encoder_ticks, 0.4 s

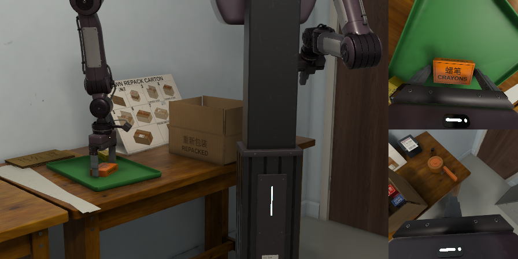R joints -37 5 1 134 -4 -59 4, 397 -233 284, 62 -1 -79, 6 -100 6, 0. L joints 33 71 -105 79 -19 -5 -16, 218 485 21, 0 0 -100, -93 38 0, 110. Torso joints 925. Base. Camera -1512 312 520, 97 -7 -21, -8 -100 0
1629,2110,2062,3571,2003,1380,2089,0,2424,2859,851,2943,1837,1993,1870,110,925,0,0,2048

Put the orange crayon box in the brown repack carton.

1629,2110,2062,3571,2003,1380,2089,0,2424,2859,851,2940,1836,1996,1870,72,925,0,0,2048
